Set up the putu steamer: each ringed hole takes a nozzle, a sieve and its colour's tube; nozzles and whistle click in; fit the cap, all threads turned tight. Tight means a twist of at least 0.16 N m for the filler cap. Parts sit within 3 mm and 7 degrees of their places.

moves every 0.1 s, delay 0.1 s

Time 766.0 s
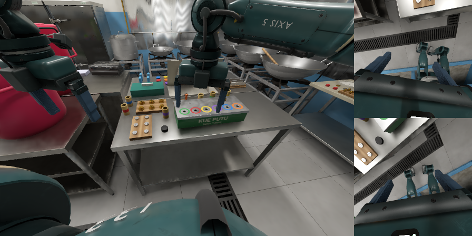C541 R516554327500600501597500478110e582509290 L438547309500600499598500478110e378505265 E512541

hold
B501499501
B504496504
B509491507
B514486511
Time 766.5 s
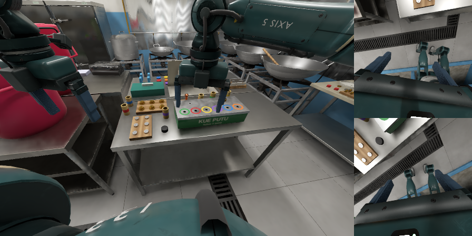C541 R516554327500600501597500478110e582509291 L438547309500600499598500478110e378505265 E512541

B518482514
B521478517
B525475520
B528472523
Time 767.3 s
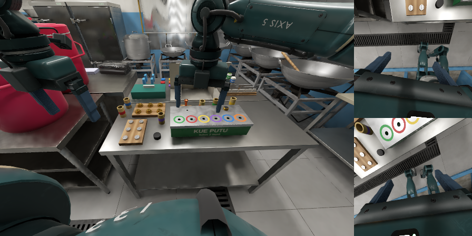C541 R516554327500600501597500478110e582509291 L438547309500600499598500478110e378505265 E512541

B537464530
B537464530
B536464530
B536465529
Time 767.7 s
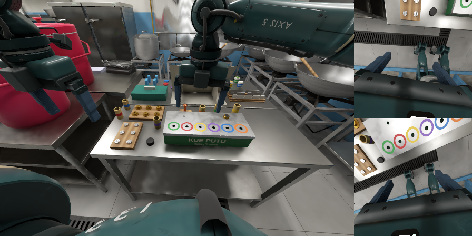C541 R516554327500600501597500478110e582509290 L438547309500600499598500478110e378505265 E512541

B534466527
B532468526
B529471524
B527474521
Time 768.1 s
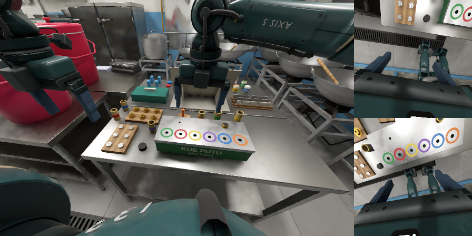C541 R516554327500600500597500478110e581509290 L438547309500600499598500478110e378505265 E512541

B524477519
B519481516
B515485512
B511489509
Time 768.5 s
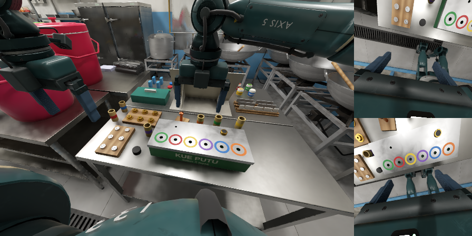C541 R516554327500600500597500478110e581509289 L438547309500600499598500478110e377505265 E512541

B507493505
hold
hold
hold
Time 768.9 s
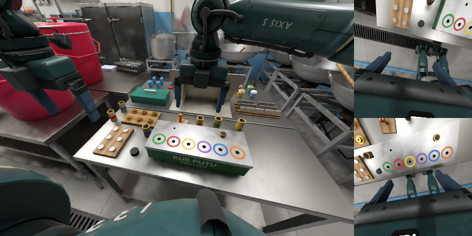C541 R516554327500600501597500478110e582509291 L438547309500600499598500478110e378505265 E512541

E491498
E472494
E455490
E452489
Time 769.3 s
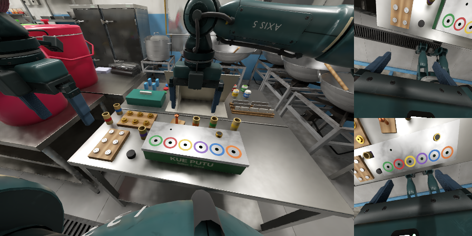C539 R507554328500600501599500487110e576510297 L431548303500600499599500487110e376506254 E507540

hold
hold
hold
hold
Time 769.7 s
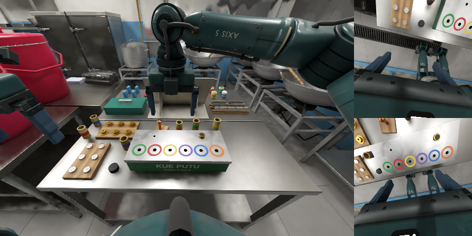C538 R497555328500600500600500498110e568510305 L424548294500600499600500498110e374506239 E501538

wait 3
R500501500 L500501500
R500507500e500507500 L500507500e500507500
R500515500e500515500 L500515500e500515500
R500519500e500520500 L500519500e500519500
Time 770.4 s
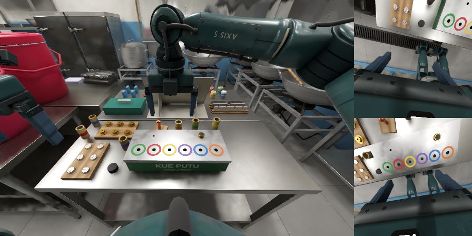C538 R496555328500600500600500498110e568510305 L424549294500600499600500499110e374506239 E501538

R500517500e500518500 L500517500e500518500
R500512500e500512500 L500511500e500512500
hold
L500501500
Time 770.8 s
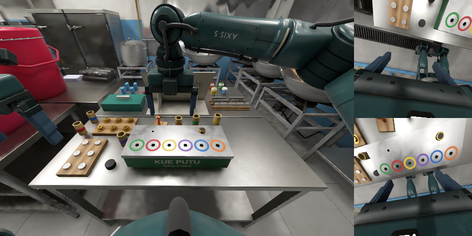C538 R496555328500600500600500498110e568510305 L424548294500600499600500499110e374506239 E501538

hold
hold
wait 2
L499500500
L498500501500499499500
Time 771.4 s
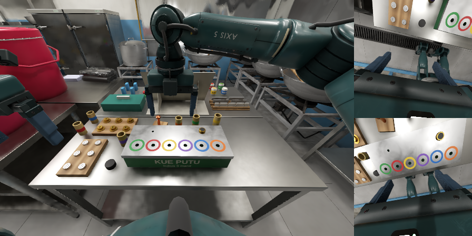C538 R496555328500600500600500498110e568510305 L424549294500600499600500499110e374507239 E501538

L496501502501498498500e498505496
L494502502501497497500e497507494
L493502502501496496500e496509493
L492503503501495496500e495511494
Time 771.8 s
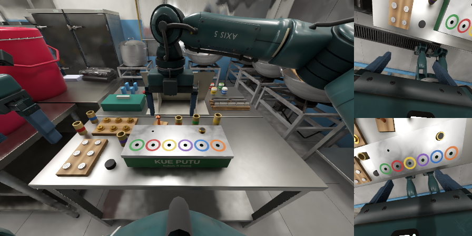C538 R496555328500600500600500498110e568510305 L421549295504600500600496502110e372510237 E501538

L491504504501495495500e495513494
L490505505501495494500e494516494
L490507506501495493500e493518493
L491509507501495493500e493519495
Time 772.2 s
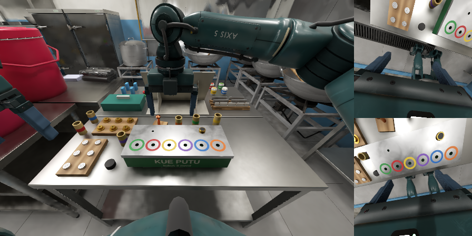C538 R496555328500600500600500498110e568510305 L418550296511599502599489509110e370514235 E501538

L492510507501495493500e494520497
L493511508501495492500
L495513510501496492500
L497514511500497492500e496522506
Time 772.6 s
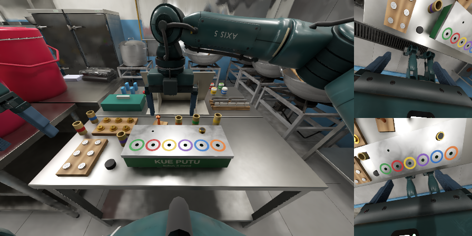C538 R496555328500600500600500498110e568510305 L414555299522597505596477516110e367524234 E501538

L500515513500498493500e496524510
L503516514499500493500e496525514
L506516515499501493500e497522517
L509515516499502494500
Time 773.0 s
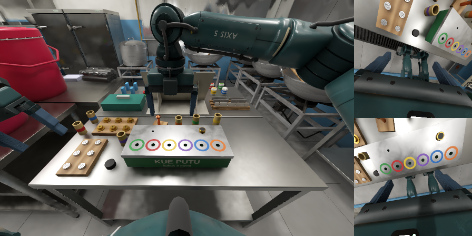C538 R496555328500600500600500498110e568510305 L414561305534594505592466519110e366534238 E501538

L512515517499502496500e501518522
Re500500500 L514515518499503498500e502513524
L515514518499504499500e502509525
L517512520500506501500e504505529
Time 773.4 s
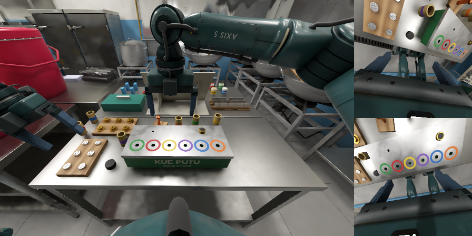C538 R496555328500600500600500498110e568511305 L420569313540592502590460516110e366543250 E501538

Re500498499 L517511519499506502500e506500529
L516510516499505503500e506497526
Re500499499 L514508515500504505500e507494525
Re501499499 L512507515500504507500e508490523
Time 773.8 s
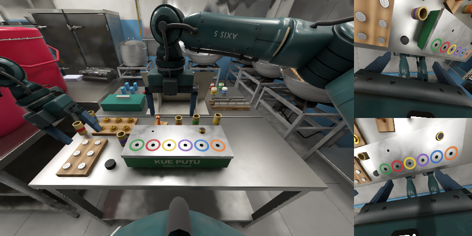C538 R496555328500600500600500498110e568510305 L426573320538593498592462509110e369543259 E501538

L509505514500504508500e509487521
L507504513501504508500e508485518
L505503513501504508500e508484516
L502502512501503509500e508483514
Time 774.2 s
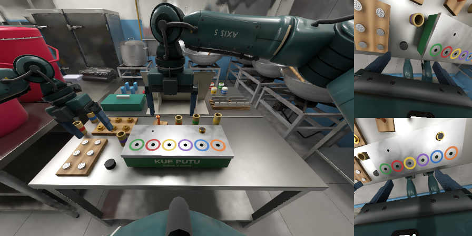C538 R496554328500600500600500498110e568509305 L431576327526597496597474502110e373535271 E501538

L499501511502502509500e508484512
L498499510502501509500e508482510
L496498509502501509500e508483509
L495498508501500508500e507486507
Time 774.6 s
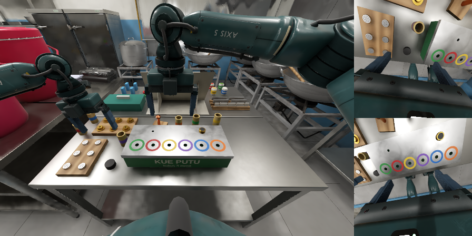C538 R496555328500600501600500498110e568510305 L431576332512599498599488499110e377528275 E501538

L495498507501500506500e506487505
L495498506502500505500e505489503
L496498504501500505500e504492503
L497498502501500504500e503494502
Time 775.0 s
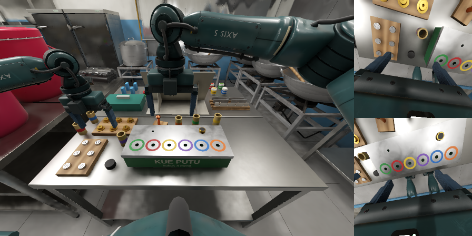C538 R496555328500600500600500498110e568509305 L428575334503600499600497499110e379523277 E501538

L498499502e502495501
hold
hold
hold
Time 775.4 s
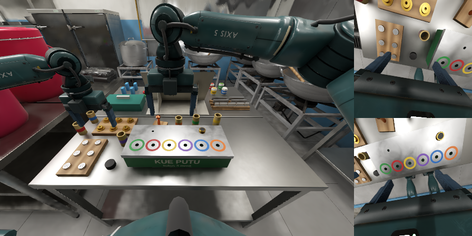C538 R496555328500600500600500498110e568510305 L428575335500600500600500499110e379522277 E501538

R512500496500500500460 L501503509500500500460
R525501492500500500460 L502508520500500500460
R537503488500500500460 L504515529500500500460
R543504485500500500460 L504521533500500500460
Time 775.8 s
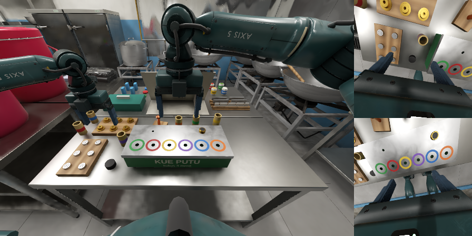C538 R506555324500600501600500498087e578510303 L428578343500600500600500499090e383523283 E501538

R546505484499500500463 L503525535500500500460
R547506483 L503527535500500500462
R547507483 L504527534
R548508484 L504527533
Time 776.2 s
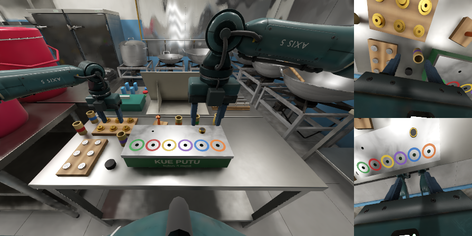C538 R523557318499600501600501498055e593513298 L430588356500600499600500499059e390525291 E501538

R548508484 L504525531
R547507484e539511468 L503523529e522510519
R546507483 L502519521
R547508483 L501515512
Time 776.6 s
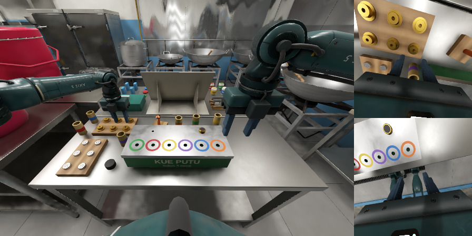C538 R547561310499600501600501498050e616520282 L431600369500600499600500499043e401532302 E501538

R548508484 L500509506
R547508484
R546508484
R546509484
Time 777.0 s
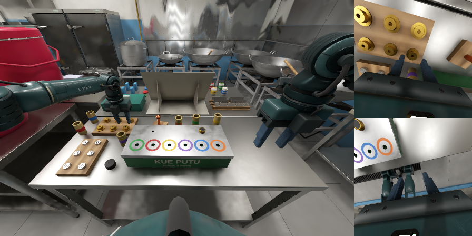C538 R565564304499600500600501498050e626527268 L431602371500600500600500499043e403533303 E501538

R544509485
R539509486
R528510490
R518510494
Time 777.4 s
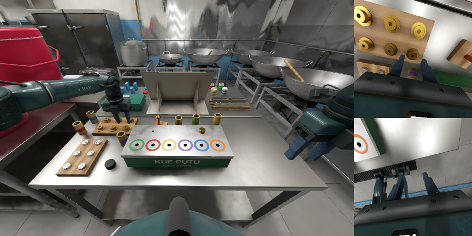C538 R584569297499600500600501498050e634537245 L431602371500600500600500499043e403533303 E501538

R509506497
R503502499
hold
hold
hold
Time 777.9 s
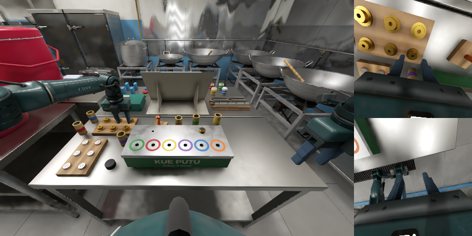C538 R586571296500600500600500498050e635538242 L431602371500600500600500499043e403533303 E501538

hold
R500500501
hold
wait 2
L500507499
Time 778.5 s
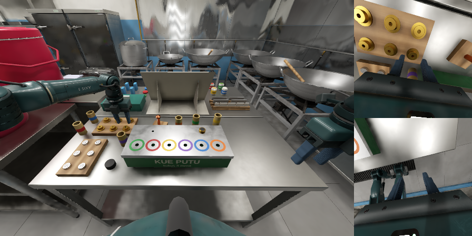C538 R586571296500600500600500498050e635538243 L431602371500600500600500499043e403533303 E501538

L500513498
L499516498
L500516499500500500492
L500514500
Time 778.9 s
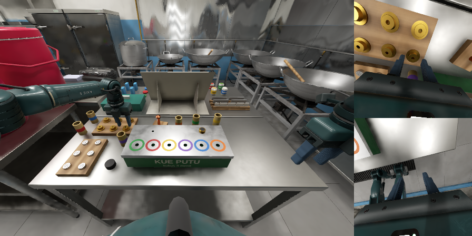C538 R586571296500600500600500498050e635538243 L431608370500600500600500499038e402536303 E501538

L500510500
L500507500
L500504500
hold
